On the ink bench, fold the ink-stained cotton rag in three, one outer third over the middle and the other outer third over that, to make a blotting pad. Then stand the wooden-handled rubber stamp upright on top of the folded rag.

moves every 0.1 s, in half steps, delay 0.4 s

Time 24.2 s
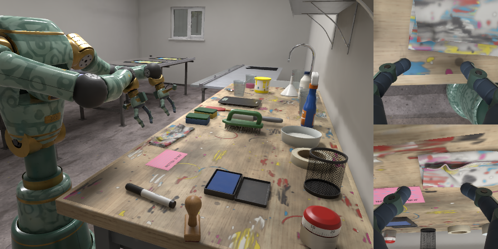C518 R469571472543588479543501590040t500474596i500525597e441534418 L488571508542588479456500410040t500525597i500475597e417542550

R545476418500480492500 L503480512
R549472411500478492500 L506478513
R552472406500476492500 L506478515
R552472406502476491500 L507478517
R547474403502478491500e472476419 L508480519
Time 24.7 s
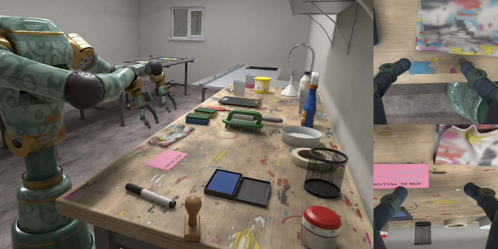C518 R477568459548586485533499594045t500472596i500528597e441532406 L489568510542588479456500410040t500525597i500475597e417541550

R540478401500478492500 L508482519
R534482396500476492500 L508482519
R529484394500476492500 L508482521
R521488392500476492500 L508484521
R514492390500476492500 L508484521
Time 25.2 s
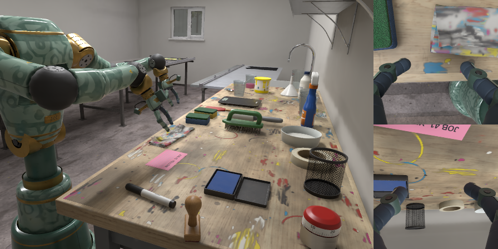C518 R491560433557582497511496599045t500472596i500528597e436525382 L492563514542588479456500410040t500525597i500475597e418540551

R505496388500476492500 L508486521
R499498388502478491500 L508486521
R495500389502478491500 L509486522e507484504
R491504390499476490500 L509488522
R488506389499476490500 L509490522
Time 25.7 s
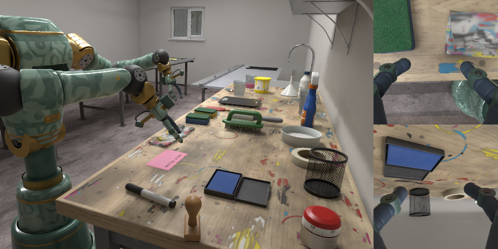C518 R498557400562577512486496599045t500472596i500528597e419523359 L495558521542588479456500410040t500525597i500475597e420538551

R490506388500476492500 L509490522
R493506398500478492500 L510490520
R495506410498480494500 L509490518
R496510430499486496500 L506492515
R501512452 L503494512
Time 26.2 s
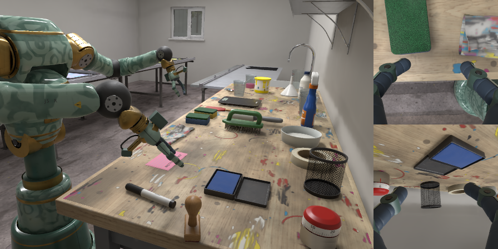C518 R497559370564572526465498594045t500472596i500528597e406525351 L498556527542588479456500410040t500525597i500475597e421536551

R502508472 L500496508
R499504490
hold
hold
hold
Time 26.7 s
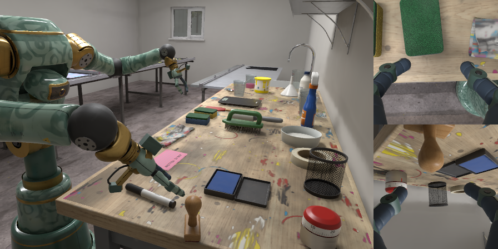C518 R497561353564570532456499590045t500472596i500528597e407528352 L501554531542588479456500410040t500525597i500475597e423535551

hold
hold
R499498502
hold
R498498501
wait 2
R510516507
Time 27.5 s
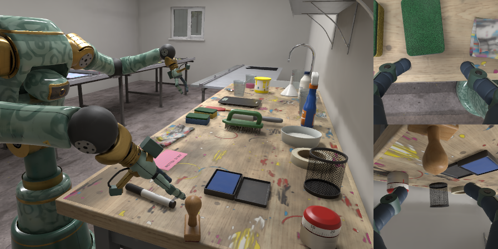C518 R498561353564570532456499590045t500472596i500528597e408528352 L501554531542588479456500410040t500525597i500475597e423535551

R523536514
R528542517
R528538517499500498500
R523530514
R515520508
R506510505
hold
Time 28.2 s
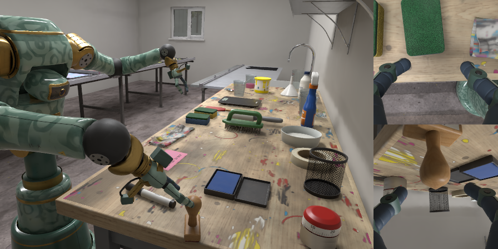C518 R503569355564570532456499590045t500472596i500528597e415532358 L501554531542588479456500410040t500525597i500475597e423535551

hold
hold
hold
hold
hold
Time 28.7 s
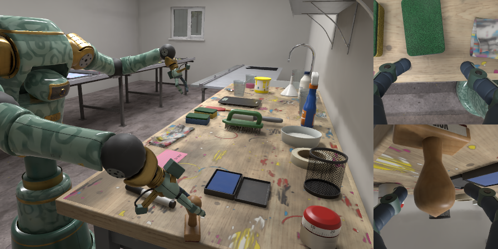C518 R506573357564569532456500590045t500472596i500528597e418534361 L501554531542588479456500410040t500525597i500475597e423535551

hold
Rt500505500i500495500
hold
Rt500505500i500495500
Rt500505500i500495500
Rt500505500i500494500
Rt500505500i500494500
Rt500505500i500494500
Rt500503499i500494498
Rt500509497i500484494
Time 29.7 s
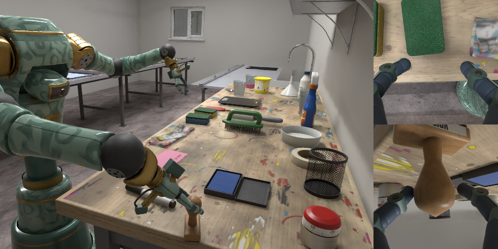C518 R506573357564569532456500590030t500479596i500521597e418534361 L501554531542588479456500410040t500525597i500475597e423535551

Rt500516494i500476489
Rt500517493i500476489
Rt500518493
Rt500517494
Rt500516494i500476490
hold
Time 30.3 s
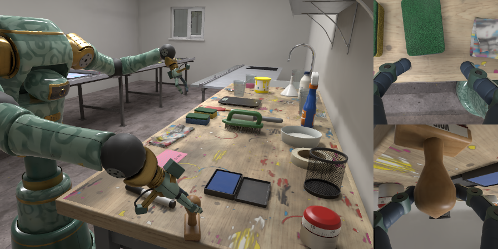C518 R506573357564569532456500590024t500482596i500517596e418534361 L501554531542588479456500410040t500525597i500475597e423535551

R494488502e501488496
R495470504
R496452514
R492438529500502500500
R490438551500504500500
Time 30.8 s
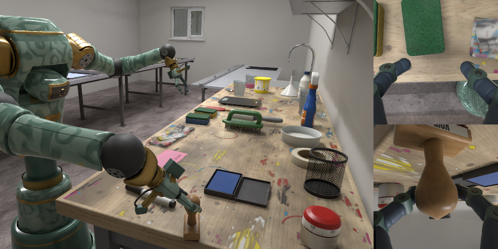C518 R506573357564569532456500590023t500483596i500517596e418534361 L501554531542588479456500410040t500525597i500475597e423535551

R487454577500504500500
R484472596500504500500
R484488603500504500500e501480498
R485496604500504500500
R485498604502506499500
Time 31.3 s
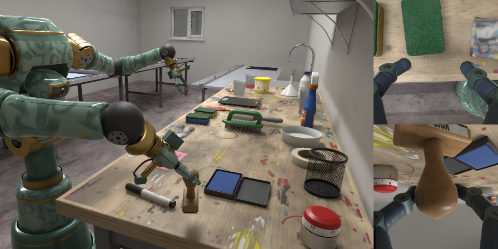C518 R505561364565570531457500590023t500483596i500517596e414527356 L501554531542588479456500410040t500525597i500475597e423535551

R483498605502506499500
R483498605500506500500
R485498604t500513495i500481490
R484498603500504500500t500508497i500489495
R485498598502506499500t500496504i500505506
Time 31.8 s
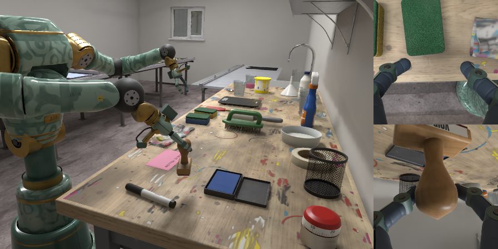C518 R502557395566570528461500592023t500483596i500517596e416523357 L501554531542588479456500410040t500525597i500475597e423535551

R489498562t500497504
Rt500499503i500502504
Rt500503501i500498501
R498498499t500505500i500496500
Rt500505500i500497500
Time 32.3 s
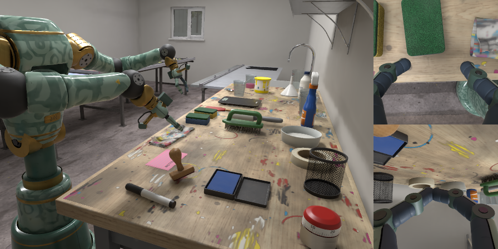C518 R498557422567569525465500594000t500492595i500503595e426525366 L501554531542588479456500410040t500525597i500475597e423535551

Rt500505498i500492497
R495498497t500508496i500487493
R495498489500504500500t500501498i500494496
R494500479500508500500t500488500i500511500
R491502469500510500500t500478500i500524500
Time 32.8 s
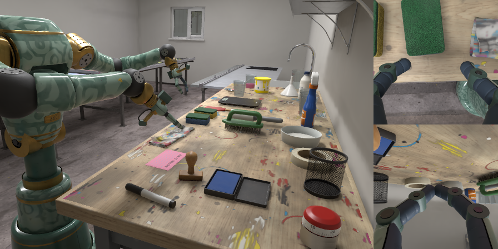C518 R498557423568569525465500594000t500495597i500504598e426525366 L501554531542588479456500410040t500525597i500475597e423535551

R491504461500512500500t500479500i500525500
R492506459500514500500
R495508460500514500500
R496510464499512498500
R497510468500512500500
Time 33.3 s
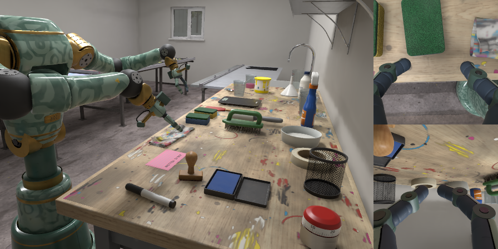C518 R497557419569570522470500595016t500484597i500511597e424525364 L501554531542588479456500410040t500525597i500475597e423535551

R497510474500510500500
R496508480500506500500
R496504487500504500500
R498500494
hold
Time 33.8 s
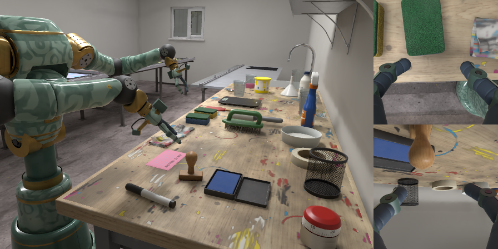C518 R496560409571570513482500598046t500471596i500528596e420527360 L501554531542588479456500410040t500525597i500475597e423535551

hold
R509516504
R524536505
R531542506
R530538504
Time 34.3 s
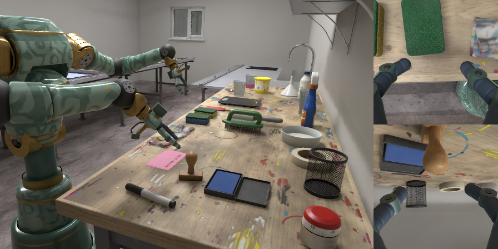C518 R496562406571570510486500599046t500471596i500528596e419528359 L501554531542588479456500410040t500525597i500475597e423535551

R524530503499500498500
R518520503
R507510502
hold
R498498499
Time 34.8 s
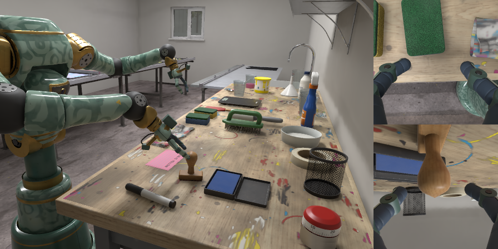C518 R503570407571570510485500599046t500471596i500528596e423532365 L501554531542588479456500410040t500525597i500475597e423535551

hold
Rt500505500i500495500
hold
Rt500505500i500495500
Rt500505500i500495500
Rt500505500i500495500
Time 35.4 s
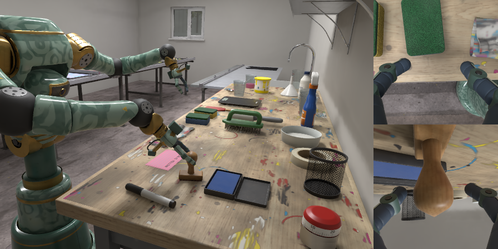C518 R506573408571569510486500599044t500472596i500527596e424534367 L501554531542588479456500410040t500525597i500475597e423535551

Rt500505500i500496500
Rt500505500i500495500
Rt500501500i500499500
Rt500508498i500488497
Rt500514495i500478492
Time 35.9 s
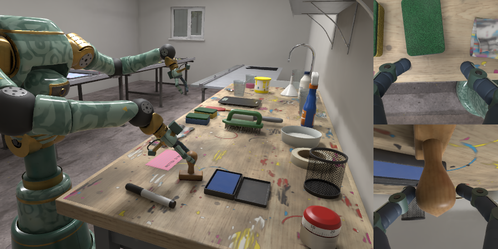C518 R506573408571569510486500599029t500481596i500520597e424534367 L501554531542588479456500410040t500525597i500475597e423535551

Rt500519492i500473488
hold
Rt500520492i500473487
hold
Rt500520492i500472486
R496496499t500520491i500471485
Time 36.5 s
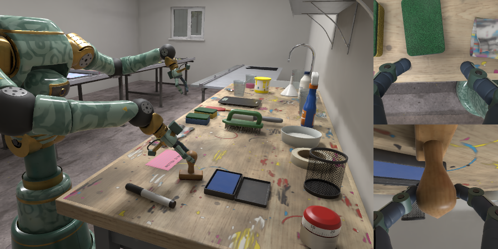C518 R506573408571569510486500599024t500483596i500518596e424534367 L501554531542588479456500410040t500525597i500475597e423535551

R496480501500498500500
R495462506500494500500
R493448519500484500500
R491438534500476500500
R486444558500470500500
R482460580500466500500
R479478592502464499500e527484528
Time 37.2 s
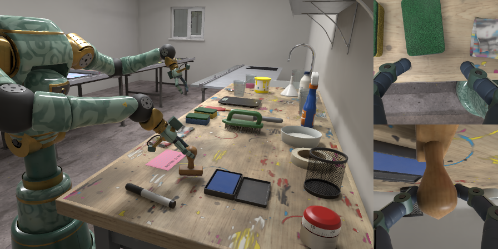C518 R505568409571569513482500598024t500483596i500518596e424530366 L501554531542588479456500410040t500525597i500475597e423535551

R478492596502464499500
R478498596500464500500
R478498596500464500500
R478498596500464500500
R478498596500464500500
